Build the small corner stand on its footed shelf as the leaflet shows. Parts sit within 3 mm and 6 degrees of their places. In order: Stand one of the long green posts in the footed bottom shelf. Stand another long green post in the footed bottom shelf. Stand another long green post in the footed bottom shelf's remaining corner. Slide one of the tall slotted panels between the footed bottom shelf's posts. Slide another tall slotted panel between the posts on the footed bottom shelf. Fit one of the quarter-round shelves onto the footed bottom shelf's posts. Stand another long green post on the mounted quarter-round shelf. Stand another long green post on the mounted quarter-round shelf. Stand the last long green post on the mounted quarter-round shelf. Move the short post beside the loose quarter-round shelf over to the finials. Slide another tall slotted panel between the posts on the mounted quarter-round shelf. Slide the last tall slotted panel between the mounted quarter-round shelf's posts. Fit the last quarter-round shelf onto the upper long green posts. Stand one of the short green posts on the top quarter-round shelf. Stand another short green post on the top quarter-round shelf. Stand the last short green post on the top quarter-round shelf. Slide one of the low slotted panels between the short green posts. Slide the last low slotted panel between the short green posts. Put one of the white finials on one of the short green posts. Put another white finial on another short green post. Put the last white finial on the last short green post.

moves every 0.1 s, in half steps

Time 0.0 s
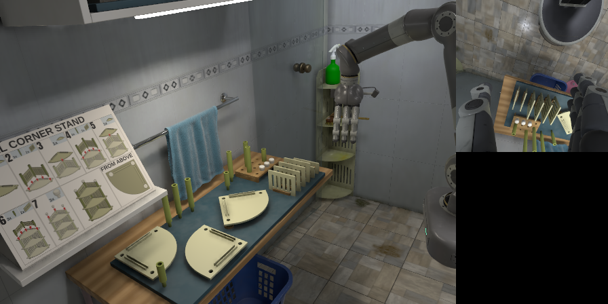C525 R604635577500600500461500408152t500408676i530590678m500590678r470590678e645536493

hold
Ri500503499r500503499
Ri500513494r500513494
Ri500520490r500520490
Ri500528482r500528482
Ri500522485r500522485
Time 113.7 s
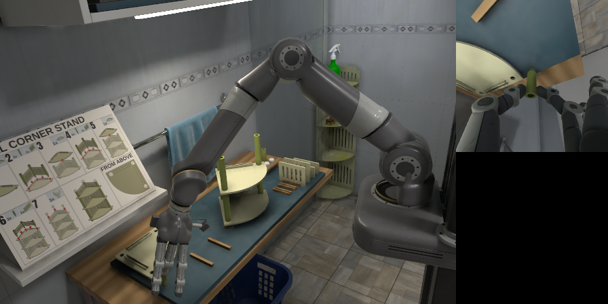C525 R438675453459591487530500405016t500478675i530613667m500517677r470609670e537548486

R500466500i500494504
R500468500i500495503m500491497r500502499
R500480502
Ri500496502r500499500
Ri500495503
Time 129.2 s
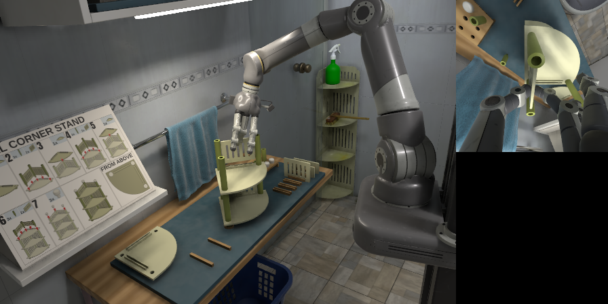C525 R499629560468594488514493401000t500488675i530595677m500511678r470596676e596530513

R500520498
R500522500
R500520500
R500516500
R500512500
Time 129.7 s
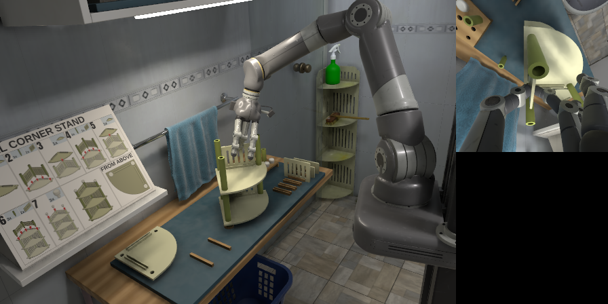C525 R499635560468594487515492401000t500488675i530595677m500511678r470596676e596531516

hold
R500502500
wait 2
Rt500513494m500478489r500499500
Rt500504498m500492497
Rt500499500m500501500r500501500
Rt500498500m500502500r500501500
R500502500t500497500m500503500
Rt500496500m500503500
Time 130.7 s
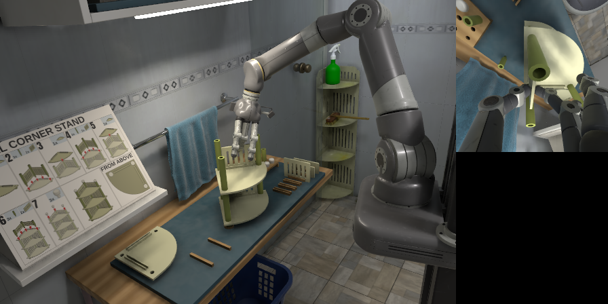C525 R499636560468594487515492401006t500485676i530595677m500514678r470597676e596532516

Rt500494500i500515492m500505500r500513492
Ri500519489m500503500r500520487
Ri500519489m500502500r500520487
Ri500516489r500515490
Ri500512491r500510493
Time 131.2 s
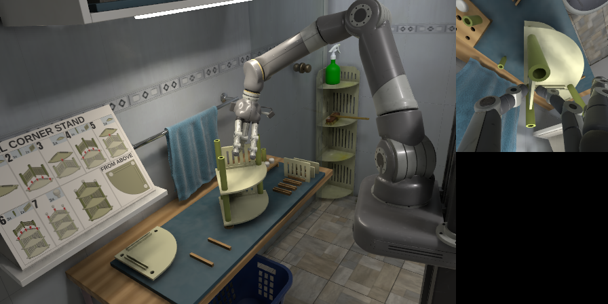C525 R499636560468594487515492401014t500480676i530618663m500518678r470620661e596532516

Rr500506495
Ri500504496r500503497
Ri500503497r500502498
Ri500503497r500504496
R500496500i500505496
R500476500
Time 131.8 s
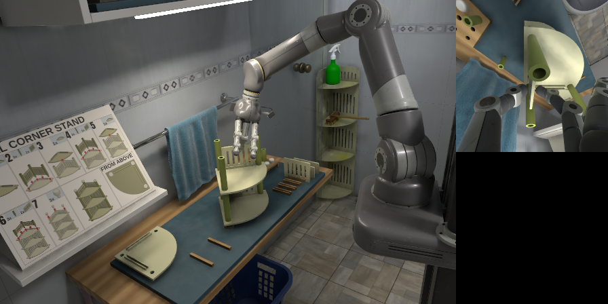C525 R499636560468594487515492401014t500480676i530621660m500518678r470621660e596532516

R502452500i500503497r500505496
R508432501502504500500
R517420509502508498500r500503497
R540432523502514496500
R562454537502520496500
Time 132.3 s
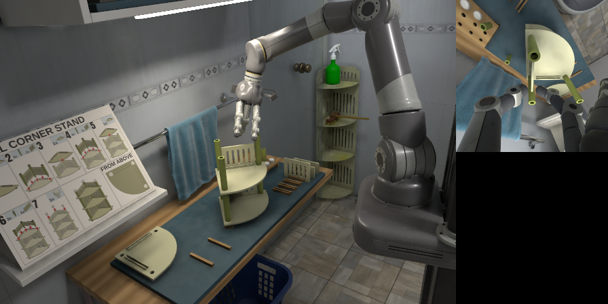C525 R502620561468594490510493401015t500480676i530625657m500518678r470625656e598526507

R579482547502524496500
R583506549501526494500
R581524549501526494500
R581532547501524494500
R581534547501526494500
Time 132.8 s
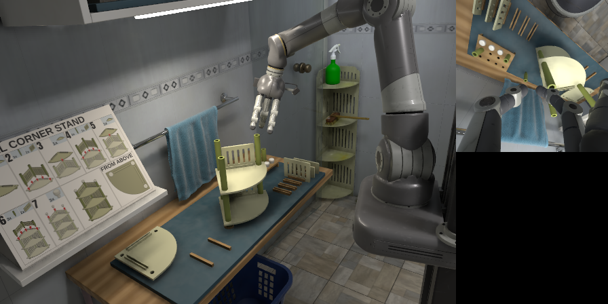C525 R523619574471596499487495401015t500480676i530625657m500518678r470625656e604523502

R581534547501526494500
R578538545501524494500
R576546545501526494500
R570556542501526492500
R562564537501524492500
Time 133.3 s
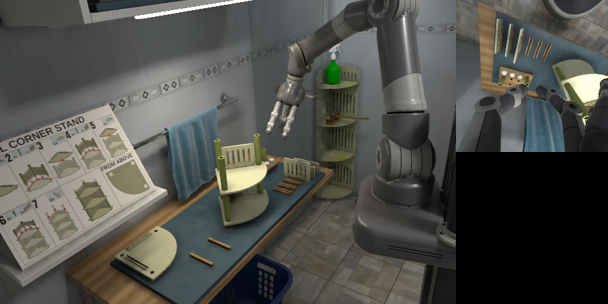C525 R547633588478597506461497408015t500480676i530625657m500518678r470625656e607525505

R551574532499524494500
R542582524499526494500
R530590517501524494500
R519592510501520494500
R509580505502514496500
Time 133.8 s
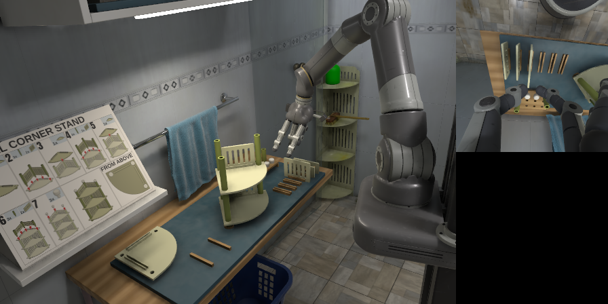C525 R558656594485598510441499419015t500480676i530625657m500518678r470625656e606531516

R502564502502508498500
R500534498
hold
hold
hold
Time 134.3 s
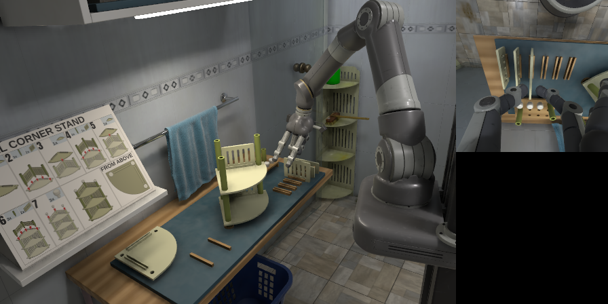C525 R558664594486598511438500421015t500480676i530625657m500518678r470625656e605533520

hold
R500522500
R500540500
R500544502
R500536500
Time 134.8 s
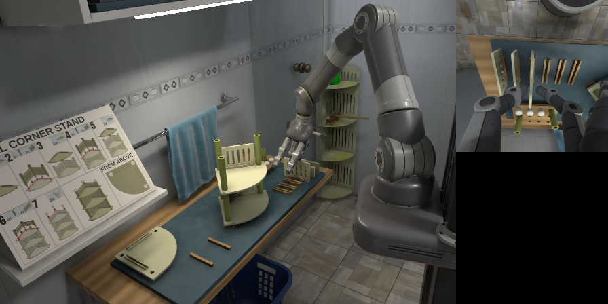C525 R558672594486598511438500421015t500480676i530625657m500518678r470625656e604536523

R500520498
hold
hold
Rt500504500m500496500
Rm500495500
Rt500504500
